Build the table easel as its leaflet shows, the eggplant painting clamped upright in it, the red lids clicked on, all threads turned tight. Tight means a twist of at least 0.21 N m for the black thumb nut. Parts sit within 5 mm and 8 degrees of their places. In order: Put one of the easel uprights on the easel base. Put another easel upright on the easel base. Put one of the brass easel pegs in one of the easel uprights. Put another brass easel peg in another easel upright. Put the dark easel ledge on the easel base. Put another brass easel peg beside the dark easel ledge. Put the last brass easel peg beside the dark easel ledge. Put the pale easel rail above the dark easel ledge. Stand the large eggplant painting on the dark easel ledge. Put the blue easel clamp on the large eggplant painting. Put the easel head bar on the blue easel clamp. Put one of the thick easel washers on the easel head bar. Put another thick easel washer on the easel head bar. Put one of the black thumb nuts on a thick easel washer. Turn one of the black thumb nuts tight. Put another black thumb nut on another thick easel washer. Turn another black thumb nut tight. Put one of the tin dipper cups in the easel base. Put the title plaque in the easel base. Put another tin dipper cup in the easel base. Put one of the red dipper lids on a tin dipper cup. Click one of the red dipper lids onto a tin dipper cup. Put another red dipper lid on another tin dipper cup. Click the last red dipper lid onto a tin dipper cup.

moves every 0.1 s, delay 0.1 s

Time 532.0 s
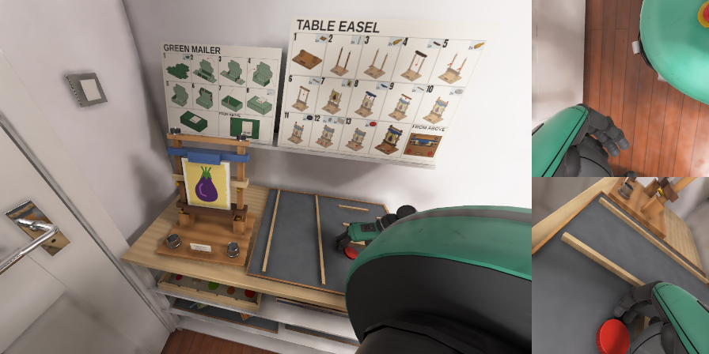C534 R582639340500600500405500530053t515513624i524580625m507581625r490540566l479540559e601585254 L432740167527571435550432446025t515473624i521433626m504434625r488432622l473430609e453609174 E464531

hold
Rt500504500i500495500m500495500
Rt500504500i500495500m500496500
Ri500495500m500496500
Rt500499500i500495500m500495500
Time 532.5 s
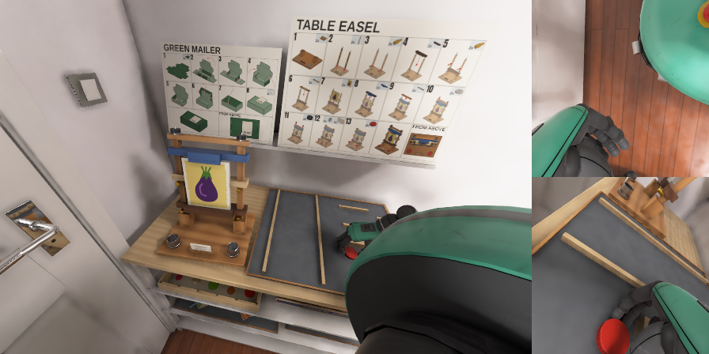C534 R582639340500600500405500530041t515519624i524575625m507574625r490540566l479540559e601585254 L432740167527571435550432446025t515473624i521433626m504434625r488432622l473430609e453609174 E464531

R501501500t500501500i500499500m499500500
Rt500509498i499497499m500498499r500500499
Rt501519496i499493498m500495498r500500497l500500497
Rt502523495i499490498m500490497
Rt502520495i499489498r500500497
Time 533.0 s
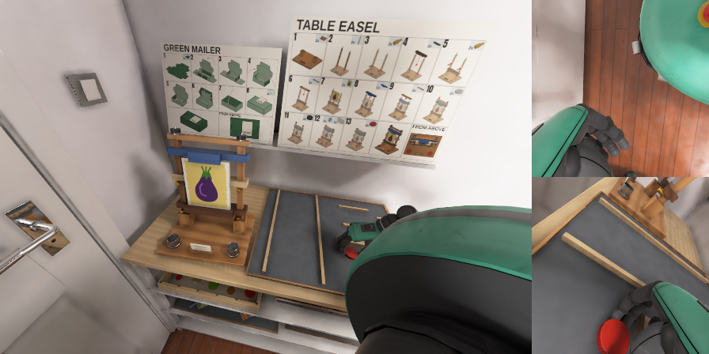C534 R582640340500600500405500530038t515521624i524574625m506573625r490540564l479540557e601585254 L432740167527571435550432446025t515473624i521433626m504434625r488432622l473430609e453609174 E464531

Ri499488498m500489497r500500497l501501498
Rl501501498
Rr500500497l501501498
R500500500
R500498500t502520495i498489498r500501497l500500498
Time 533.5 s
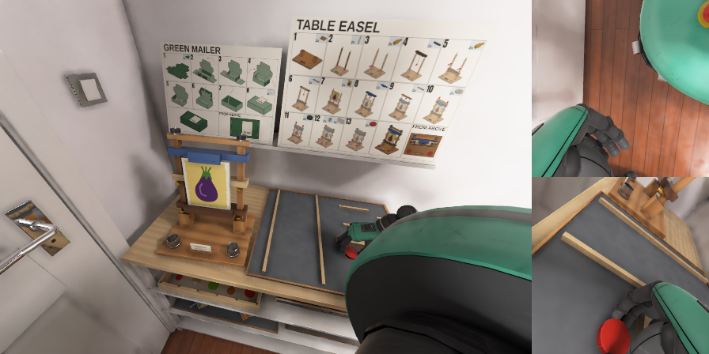C534 R582640340500600500405500530037t515521624i525573625m507573625r490540560l479541554e601585254 L432740167527571435550432446025t515473624i521433626m504434625r488432622l473430609e453609174 E464531

R499495500
R496489500r500501498l500500498
R492484500
R483479500499501499500r500501498l500501499
R473476500498501499500
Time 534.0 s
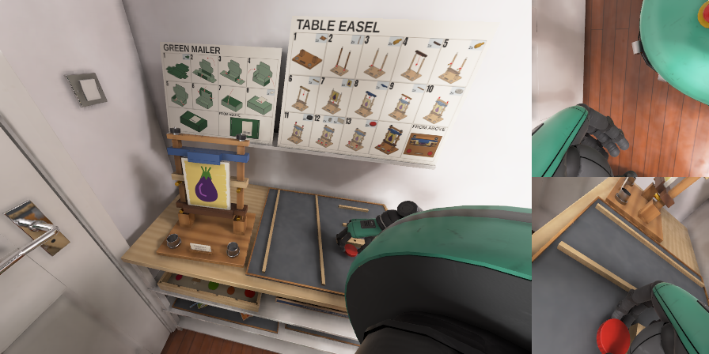C534 R578633340501600499405501531037t515521624i524573625m507573625r490541557l478541552e602584254 L432740167527571435550432446025t515473624i521433626m504434625r488432622l473430609e453609174 E464531

R462475499498500499500
R453476499498500499500r499502499
R447478498498500499500
R444480497498501499500
R443483497498501499500
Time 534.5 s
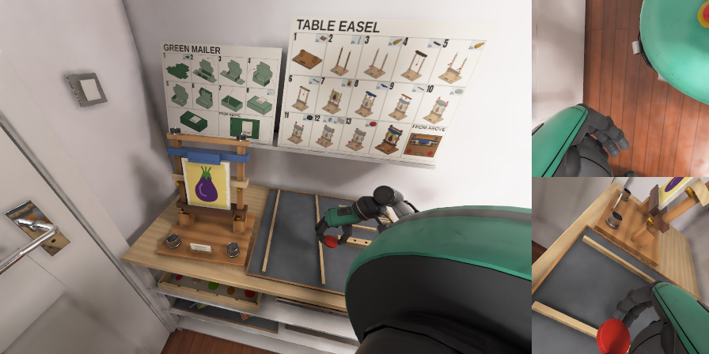C534 R553621339503600495405505531037t515521624i524573625m507573625r490543556l478542551e602584260 L432740167527571435550432446025t515473624i521433626m504434625r488432622l473430609e453609174 E464531

R443484497498500499500
R442486496499500499500
R442488496499500499500
R441489496499501499500
R441490496499501499500
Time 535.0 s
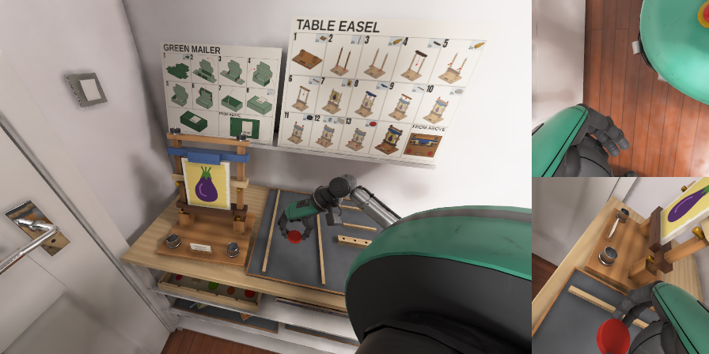C534 R521613337507599492405509531037t515521624i524573625m507573625r490543556l478542551e600582279 L432740167527571435550432446025t515473624i521433626m504434625r488432622l473430609e453609174 E464531

R441492496500500498500
R441494497500500498500
R440495497500501498500e460507542
R439497498500501498500e447518533
R439498498500501498500e440521526
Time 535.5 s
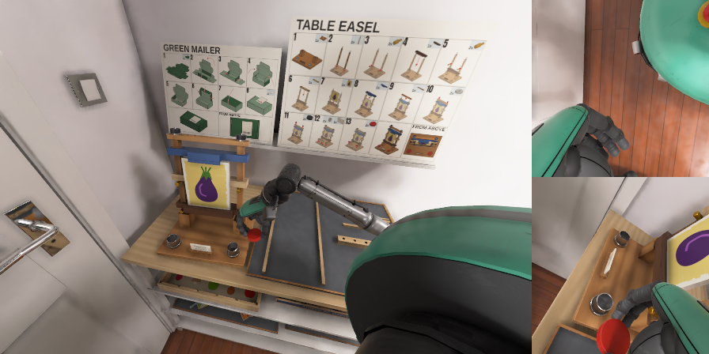C534 R489611334513599491406515531037t515521624i524573625m507573625r490543556l478542551e581583303 L432740167527571435550432447025t515473624i521433626m504434625r488432622l473430609e452609174 E464531

R438500499500501498500
R438502500501501498500
R439503501502501497500
R439506502502501496500
R439508505502501496500
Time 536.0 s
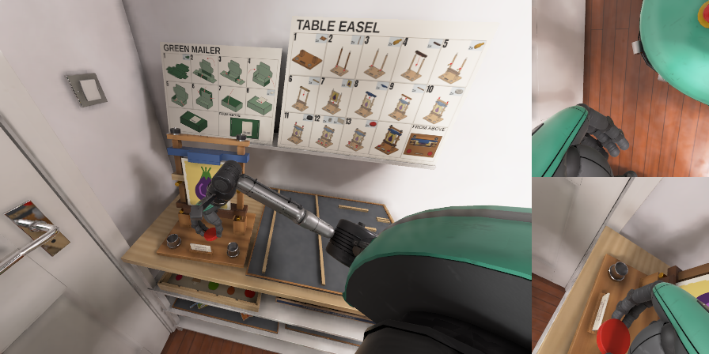C534 R457612335519598492408521533037t515521624i524573625m507573625r490543556l478542551e547588312 L432740167527571435550432446025t515473624i521433626m504434625r488432622l473430609e453609174 E464531

R441512508502502496500
R444515511502502495500
R450518512503502495500
R457519512503502496500
R468519511503502497500
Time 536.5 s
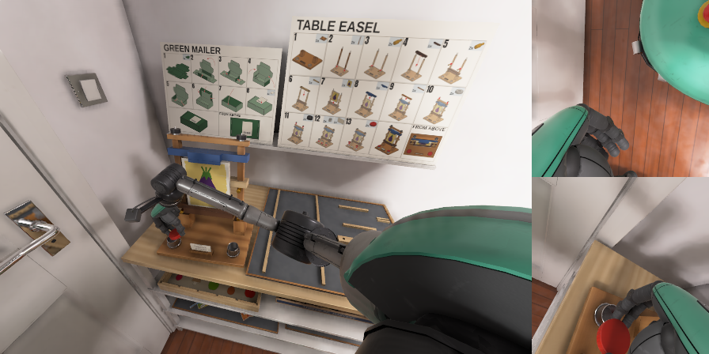C534 R429620340529596494412529538037t515521624i524573625m507573625r490543556l478542551e517581311 L432740167527571435550432446025t515473624i521433626m504434625r488432622l473430609e453609174 E464531

R478516509502501498500
R488512505
R495508502501500500500
hold
R500501500
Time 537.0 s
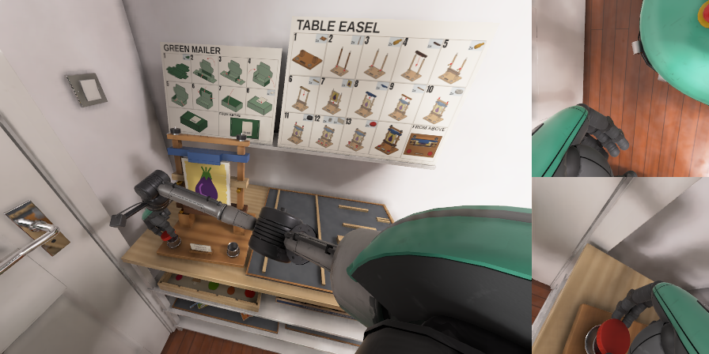C534 R423626343531595496413530540037t515521624i524573625m507573625r490543556l478542551e509577309 L432740167527571435550432446025t515473624i521433626m504434625r488432622l473430609e453609174 E464531

hold
hold
R500502500500501501500
R500504500
R500506499499500500500
R500506499
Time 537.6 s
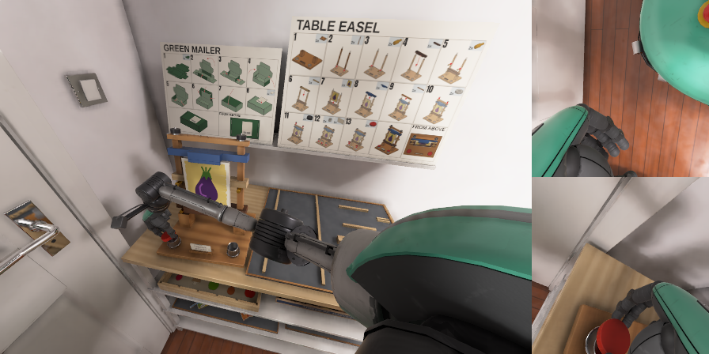C534 R423627343530595496413530540037t515521624i524573625m507573625r490543556l478542551e509578308 L432740167527571435550432446025t515473624i521433626m504434625r488432622l473430609e452609174 E464531

R502504499500500501500
R504502499
R507501500500500502500
R507500499500500503500
R506501499501500505500
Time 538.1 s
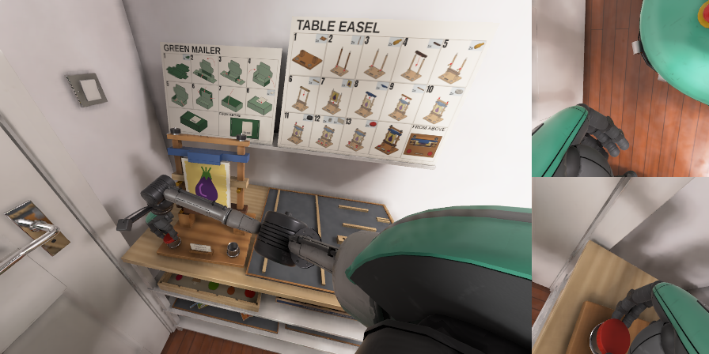C534 R425629342528596496412527540037t515521624i524573625m507573625r490543556l478542551e513581309 L432740167527571435550432446025t515473624i521433626m504434625r488432622l473430609e453609174 E464531

R505500500501500507500
R505501499501500510500
R504501499501500512500
R504501499501500512500
R503501499501500512500
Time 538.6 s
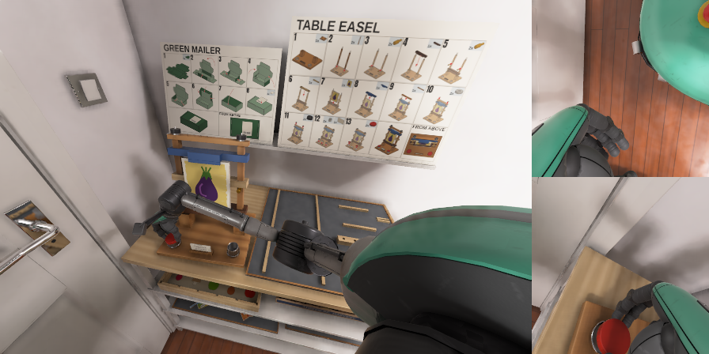C534 R426629342509600498409509541037t515521624i524573625m507573625r490543556l478542551e524588308 L432740167527571435550432446025t515473624i521433626m504434625r488432622l473430609e452609174 E464531

R502501499501500510500
R501501500501500507500
R499502500
R498502500500499499500
R498501500
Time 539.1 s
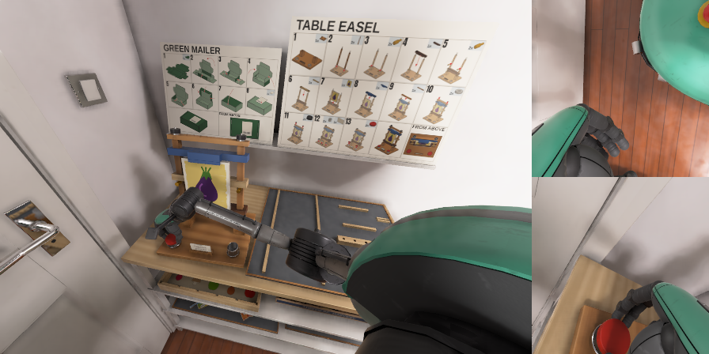C534 R426630342499600499409500540037t515521624i524573625m507573625r490543556l478542551e529591307 L432740167527571435550432446025t515473624i521433626m504434625r488432622l473430609e452609174 E464531

R499502500
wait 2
Rt502515497i499492498m500492498
Rt501505499i500497499m500497499
Rt500499500i500501500m500501500
Rt500499500i500501500
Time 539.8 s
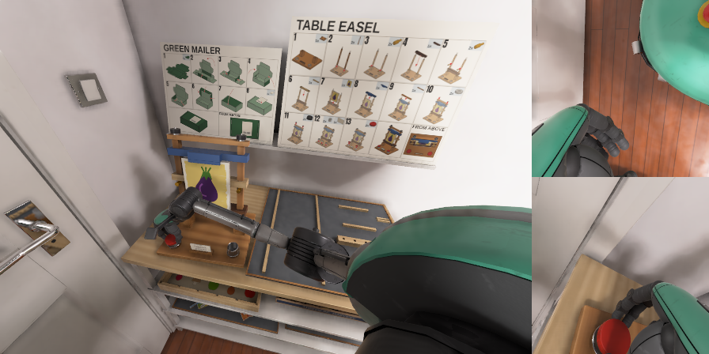C534 R426631342500600499408500540039t515520624i524574625m507573625r490543556l478542551e528591307 L432740167527571435550432446025t515473624i521433626m504434625r488432622l473430609e453609174 E464531

Rt500499500i500502500m500502500
Rt500498500i500502500m500502500
Rt500494500i500506500m500506500r500499501l500499501
Rm500506500l500500503
Ri499504500m500504500r500498506l500499504
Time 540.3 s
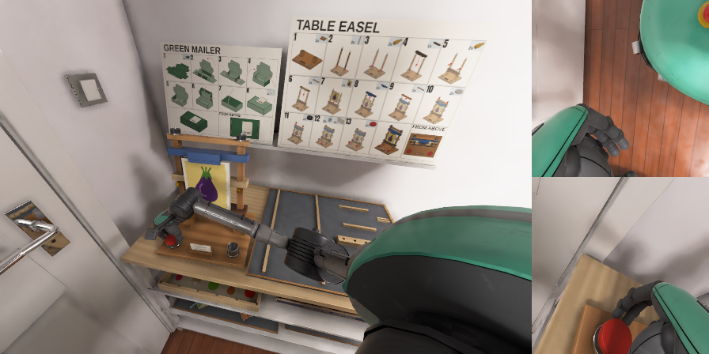C534 R426631342500600499408500540050t515515624i524579625m507580625r490542557l478541552e528591307 L432740167527571435550432446025t515473624i521433626m504434625r488432622l473430609e453609174 E464531

Rr500499504l501497504
Rr500499507l501498505
hold
Rr500499504
Rr500500502l501500501
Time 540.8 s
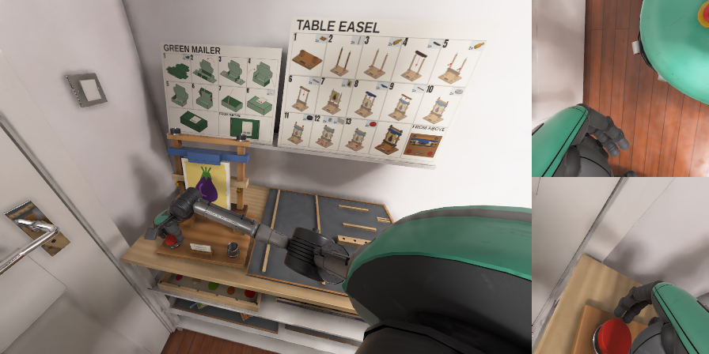C534 R426631342500600499408500540053t515513624i523581625m507581625r490540566l479539559e528591307 L432740167527571435550432446025t515473624i521433626m504434625r488432622l473430609e453609174 E464531

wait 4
R500499500
R500497500
R500495500
R500492500
R500491500
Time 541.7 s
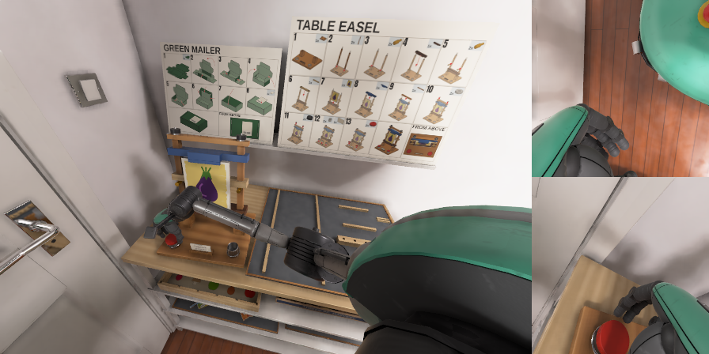C534 R426629342500600499408500540053t515513624i523581625m507581625r490540566l479539559e528590307 L432740167527571435550432446025t515473624i521433626m504434625r488432622l473430609e453609174 E464531

R500492500
R500494501
R500497501501500500500
R500499500
hold
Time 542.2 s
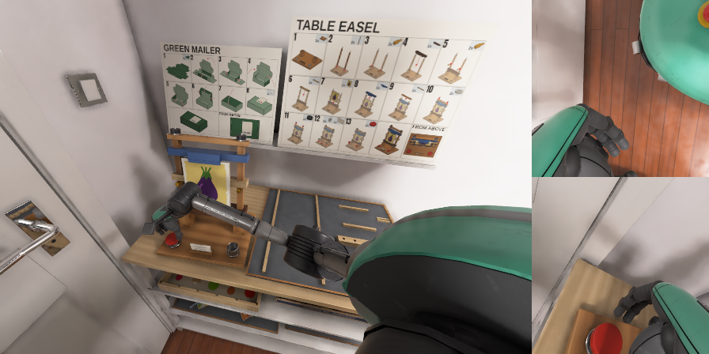C534 R426626343500600500408500540053t515513624i523581625m507581625r490540566l479539559e528590308 L432740167527571435550432446025t515473624i521433626m504434625r488432622l473430609e453609174 E464531

hold
Rt500505500i500495500m500495500
hold
Rt500505500i500495500
R500500500t500504500i500496500m500496500
Rt500503500i500496500m500496500
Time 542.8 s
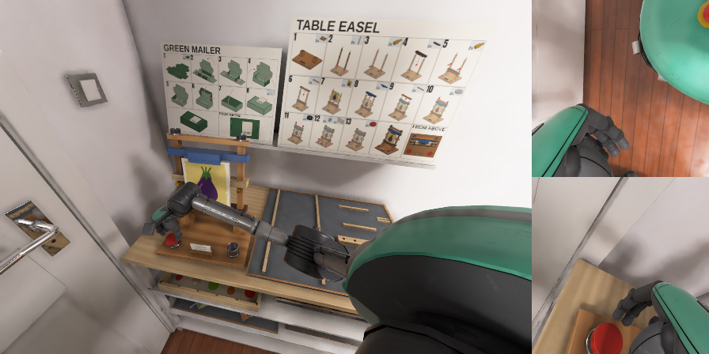C534 R426626343500600500408500540042t515519624i523575625m507575625r490540566l479539559e528590308 L432740167527571435550432446025t515473624i521433626m504434625r488432622l473430609e453609174 E464531

Rt500503500i500496500m500496500
Rt500503500i500496500m500496500
Rt500503500i500496500m500496500
Rt500503500i500496500m500496500
Rt500504500i500496500m500496500
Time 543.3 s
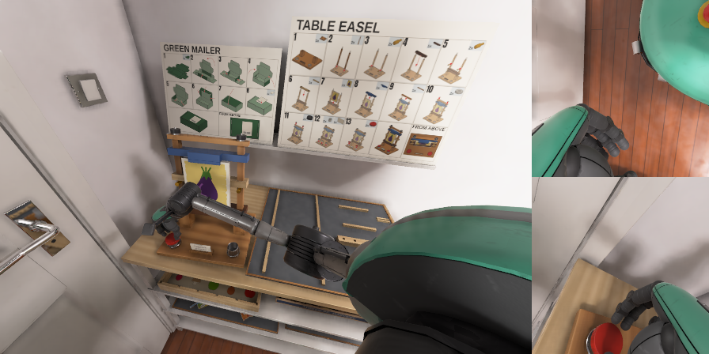C534 R426626343500600500408500540031t515523624i523568625m506569625r490540566l479539559e528590308 L432740167527571435550432446025t515473624i521433626m504434625r488432622l473430609e453609174 E464531

Ri500496500m500496500
Rt500504500i500496500m500496500
Rt500504500i500496500m500496500
Rt500504500i500496500m500496500
Rt500504500i500496500m500496500
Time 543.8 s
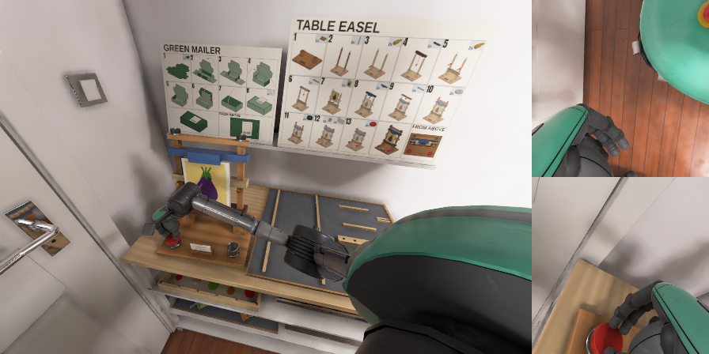C534 R426626343500600500408500540019t515528624i523562625m506562625r490540566l479539559e528590308 L432740167527571435550432446025t515473624i521433626m504434625r488432622l473430609e453609174 E464531

Rt500504500i500496500m500496500
Rt500504500i500496500m500496500
Rt500504500i500495500m500495500
Rt500504500i500495500m500495500
Rt500504500i500495500m500495500
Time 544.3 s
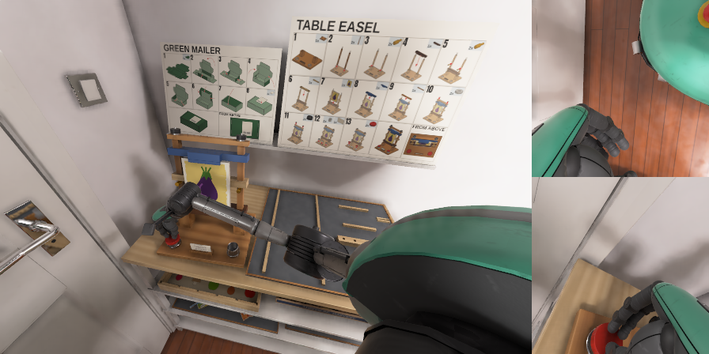C534 R426626343500600500408500540006t515534624i524555625m506555625r490540566l479539559e528590308 L432740167527571435550432446025t515473624i521433626m504434625r488432622l473430609e453609174 E464531

Rt500504500i500495500m500495500
Rt500504500
R500500500t499504500
R500501500t499504500
Rt500502500
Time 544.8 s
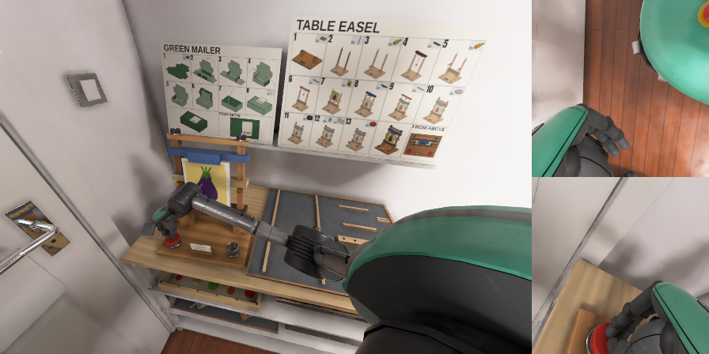C534 R426627343500600500408500540000t515540624i524551626m506551625r490540566l479539559e528590308 L432740167527571435550432446025t515473624i521433626m504434625r488432622l473430609e453609174 E464531

R500501500t501510496i499494497m499495497r500500499
Rt503524489i497487495m499488494r500500497l500500498
R500501499t504528486i496486494m498486492l501500497
Rt502519492i496491496m498491495r500500497
R500501500t500507497i497498499m498498499r500500497l501501497
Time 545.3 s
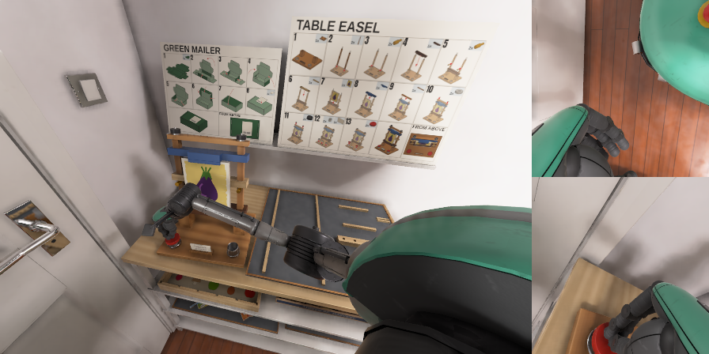C534 R426627342500600500408500540000t516544623i525548625m507548624r490540563l479539557e528590307 L432740167527571435550432446025t515473624i521433626m504434625r488432622l473430609e453609174 E464531

Rt500501499i498501500m499501500r500500497
R500501500t500500499r500500497l500500498
R500502500m499500500r500501498l500501498
R500503500l500501499
R500505500r500501500l500501500
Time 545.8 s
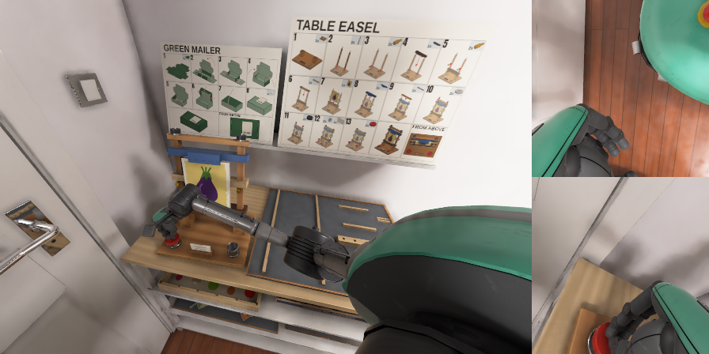C534 R426628343499600500408499540000t515541623i523550625m505550625r490541559l479541553e528590307 L432740167527571435550432446025t515473624i521433626m504434625r488432622l473430609e452609174 E464531

R501508500i500499500l500500501
R501510500r500500501
R502513500t503517493i499494497m500493496l500499501
R502515500t505532484i496487493m499486491
R502516500t506539477i495482490m499483489r500501498l500501499
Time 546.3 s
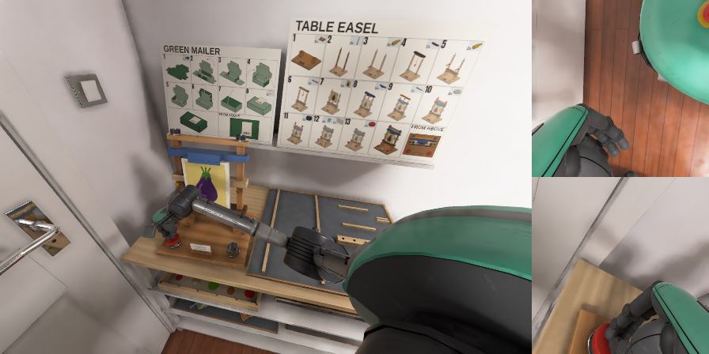C534 R425628343498600501408498540000t515544622i524547624m506548623r490541560l478540554e528591308 L432740167527571435551432446025t515473624i521433626m504434625r488432622l473430609e452609175 E464531

R503516499t506536478i494484491l501501498
Rt506534479i494483491r500501497
Ri495483491l500501498
Rr499501498
hold
R504510499
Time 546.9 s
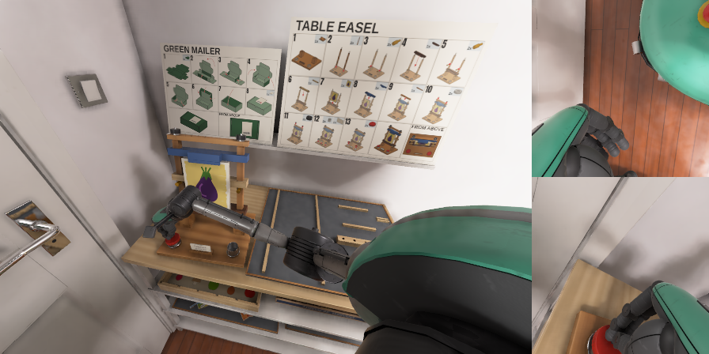C534 R425628343498600501408497540000t515547622i523546624m506547623r490543557l478542551e528591307 L432740167527571435551432446025t515473624i521433626m504434625r488432622l473430609e452609175 E464531

R504502499
R503493499t505530482i496485492m498486491r500501498l500500499
R502485500t503522487i497489494m498489494l500501498
R500483500t502515492i499492497m498493497r500501498
R500491500t500506496i499496499m497498499r500501498l500501498
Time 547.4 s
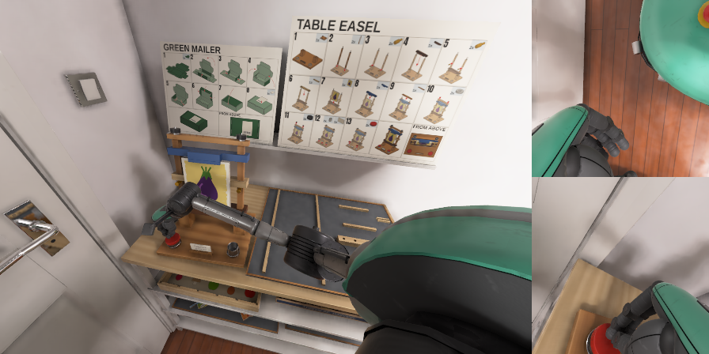C534 R426624342500600500408500540000t517547622i526547624m508548624r490543555l478543550e528589308 L432740167527571435550432446025t515473624i521433626m504434625r488432622l473430609e453609174 E464531

Rt499497499i498502501m498502501r500501498
Rt499493501i499503501m501504502r500500501l501499501
R500500500r500499503l501498503
R502498499t499493502i502503501m500505502
R507496497499501501500t499481504i502515503m500517504r500499502
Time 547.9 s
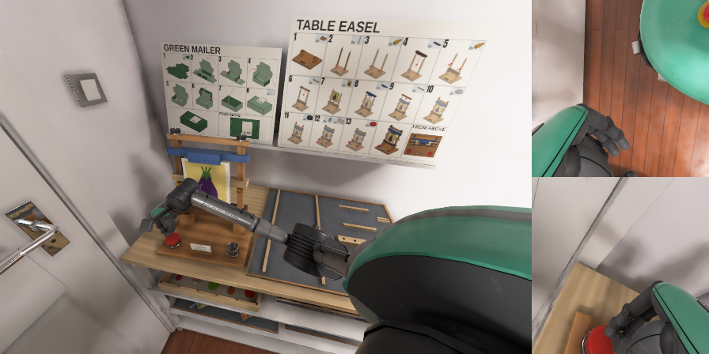C534 R426623342500600500408500540000t515546620i525551626m504548624r490543556l478542551e528589308 L432740167527571435550432446025t515473624i521433626m504434625r488432622l473430609e453609174 E464531

R515493494498502502500t499469503i502527502m500530504r500498505l501498504
R524489490498502502500t500471501i500527500m501528500r500498508l501498507
R535485487498502502500i499518499m501518498
R545481486497503503500t500492500i497508498r500500504
R553480486496503503500t500498500m501502499r500500502l500500502e554501498
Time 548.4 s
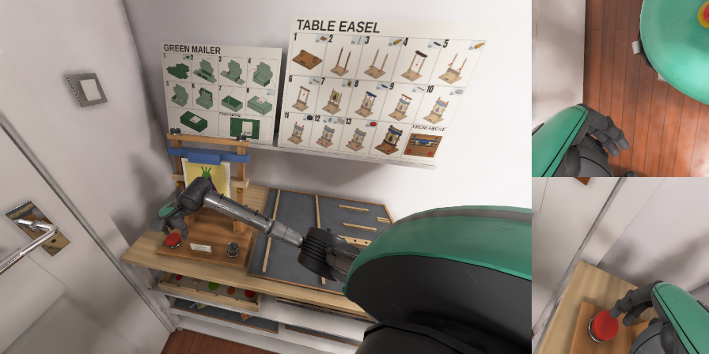C534 R439617338496600497410497543055t515512623i527581627m505581626r490540564l479539558e544593307 L432740167527571435550432446025t515473624i521433626m504434625r488432622l473430609e453609174 E464531

R557482487496503503500i498500499r500500502
R559484490497503502500
R560486493497503502500t500501501
R561489495497503502500i500499499m500499500
R563491497498502501500
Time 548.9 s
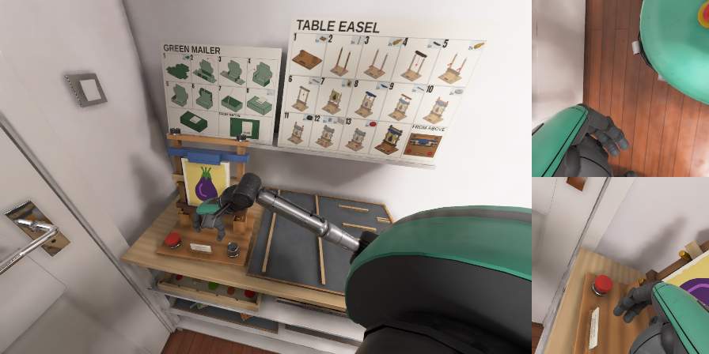C534 R469608332489599493413494549056t514511624i524582626m506582626r490541566l478539559e577587302 L432740167527571435550432446025t515473624i521433626m504434625r488432622l473430609e452609174 E464531

R562493499499502500500e560469475
R559495500499502500500e545486461
R559497501499502500500e532501449
R561500503499502499500e524505444
R563502504499502499500
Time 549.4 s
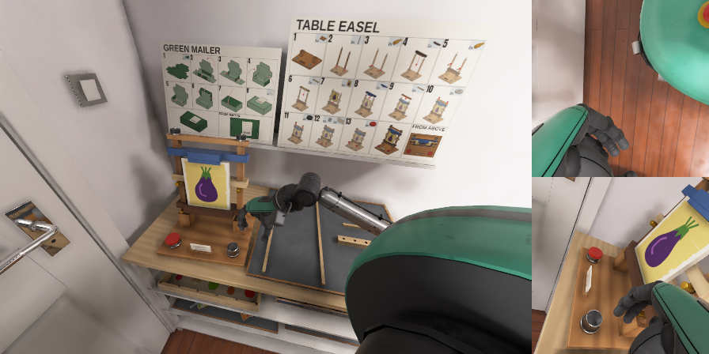C534 R502605332487599492416493553054t514512624i524581625m506581626r490541566l478539559e600581279 L432740167527571435550432446025t515473624i521433626m504434625r488432622l473430609e452609174 E464531

R563503504500502499500
R563505504500502498500
R563507504500502498500
R563509504500503498500
R563510503501503497500
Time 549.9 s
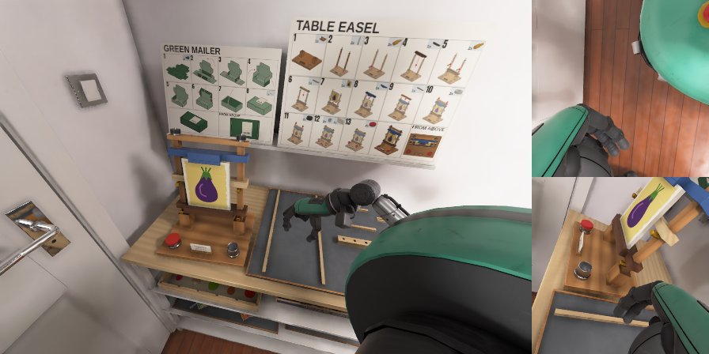C534 R535608334488599494418494556054t514512624i524581625m506581626r490541566l478539559e603582254 L432740167527571435550432446025t515473624i521433626m504434625r488432622l473430609e452609175 E464531

R563511502501503497500
R562513500
R561515499500503497500
R561516498501503496500
R560517496501503497500
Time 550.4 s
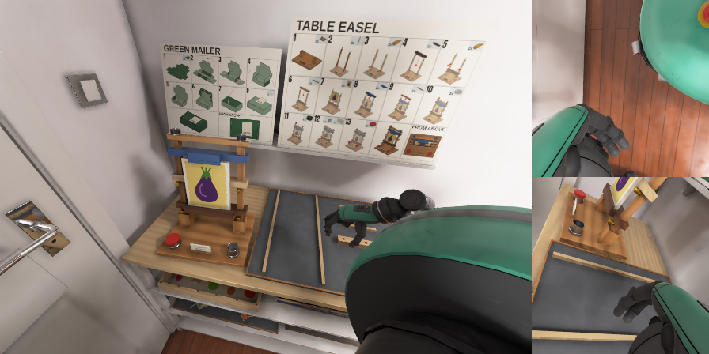C534 R569614335492600496420496561054t514512624i524581625m506581626r490541566l478539559e602581242 L432740167527571435550432446025t515473624i521433626m504434625r488432622l473430609e452609174 E464531

R558519493501503497500
R555520491501504496500
R550521490501504496500
R542521491501503496500
R532519493501502497500
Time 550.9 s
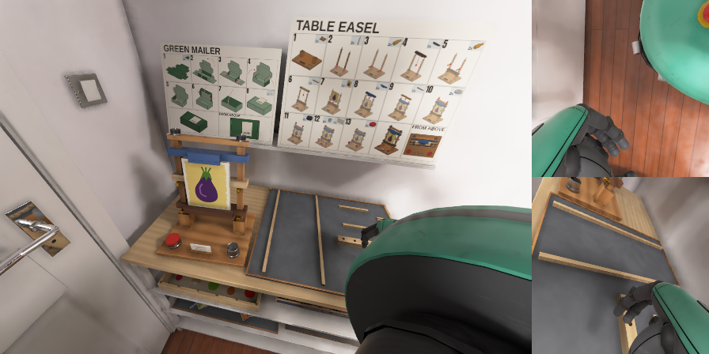C534 R599625330497600499424499565054t514512624i524581625m506581626r490541566l478539559e601580237 L432740167527571435550432446025t515473624i521433626m504434625r488432622l473430609e452609175 E464531

R521515495501501498500
R511510498
R504506499500501499500
hold
hold
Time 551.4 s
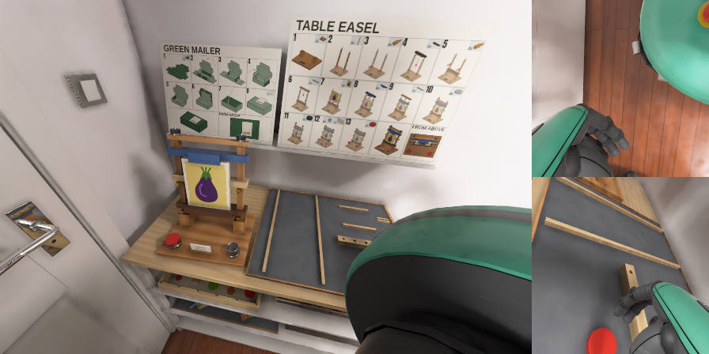C534 R607631329499600500426500567054t514512624i524581625m506581626r490541566l478539559e600581237 L432740167527571435550432446025t515473624i521433626m504434625r488432622l473430609e452609174 E464531

hold
R501505500500499500500
R502512500
R502517501
R501518501
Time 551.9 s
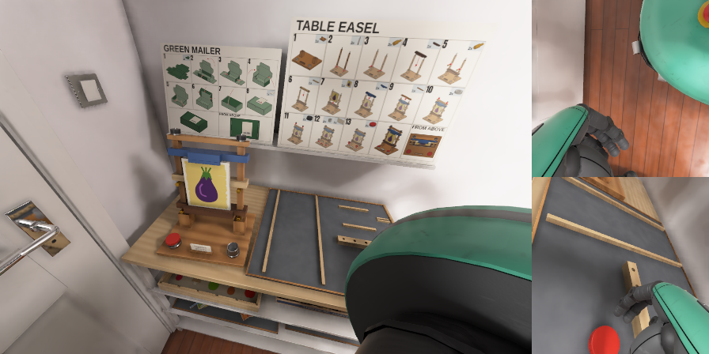C534 R607635329500600500425500566054t514512624i524581625m506581626r490541566l478539559e600582238 L432740167527571435550432446025t515473624i521433626m504434625r488432622l473430609e452609175 E464531

R501514500
R500508500
hold
hold
Rm501501500
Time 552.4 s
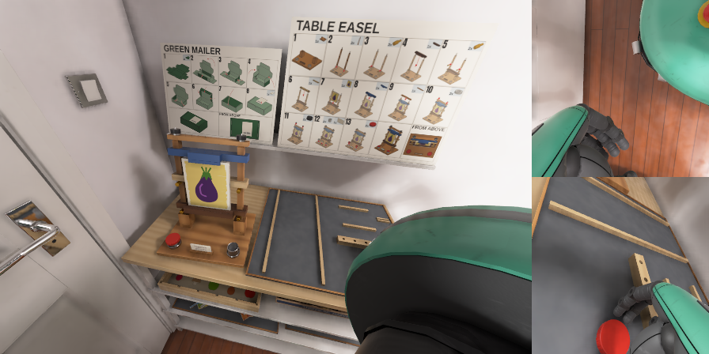C534 R608640329500600500425500566054t514512624i524581625m506581625r490541566l478539559e599583239 L432740167527571435550432446025t515473624i521433626m504434625r488432622l473430609e452609175 E464531

hold
Rt501503500i500497500m500498500
Rt501505500i500495500m500495500
hold
Rt500505500i500495500m500495500
Rt500504500i500495500m500495500
Rt500504500i499495500
Rt500504500i499495500m500495500
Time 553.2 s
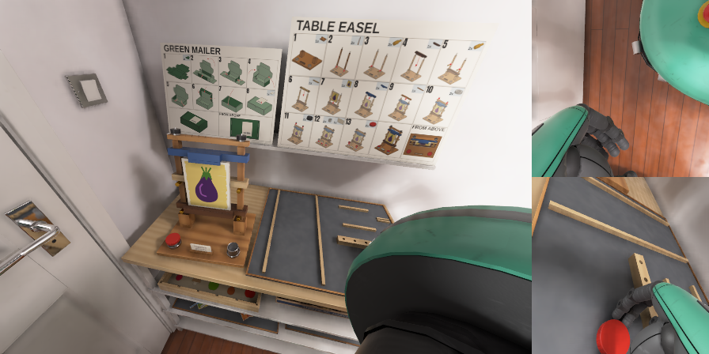C534 R608640329499600500425500566041t515518625i524575625m506574625r490541566l478539559e599583239 L432740167527571435550432446025t515473624i521433626m504434625r488432622l473430609e452609175 E464531

Rt500499500i500495500m500501500
Rt500502500i500499500m500499500
Rt500510498i500497499m500496499r500500498l500500499
Rt501520496i499493499m500492498r500500497l501500497
Rt502523495i499490498m500490497
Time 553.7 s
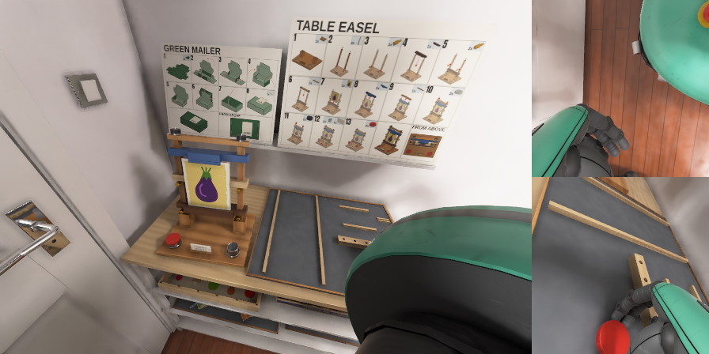C534 R608640329499600500425500566038t515519624i524573625m506572625r490541565l478539559e599583239 L432740167527571435550432446025t515473624i521433626m504434625r488432622l473430609e452609175 E464531

Rr500500497l501501497
Rt502521495i498488498m500488497r500500497
Rt502521495r500500497l500500498
Rr500500497l500500498
hold
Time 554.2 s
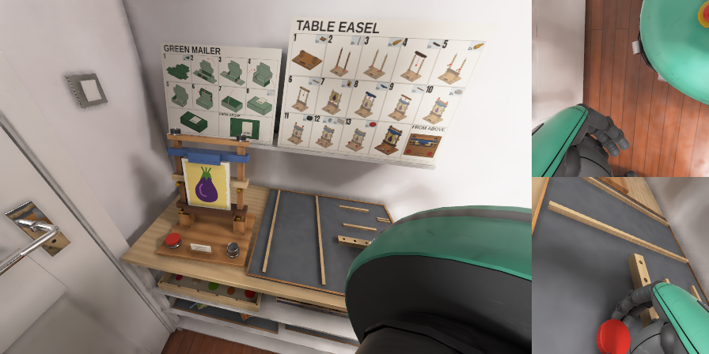C534 R608640329499600500425500566037t515521624i524572626m506572625r490540561l479540555e599583239 L432740167527571435550432446025t515473624i521433626m504434625r488432622l473430609e452609175 E464531

Ri499489497r500501497l500501498
R500498500
R500495500
R496489501500500499500r499501498l500501498
R490483503
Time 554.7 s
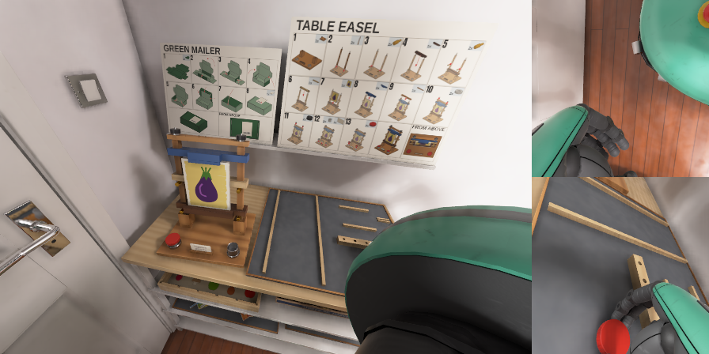C534 R607638329500600500425500566037t515520624i524572625m507572625r490541557l478541552e599583238 L432740167527571435551432446025t515473624i521433626m504434625r488432622l473430609e452609174 E464531

R479479506499501499500
R469477509497501499500
R457478512497501498500
R448481513497502497500e506496507
R442483512497503497500
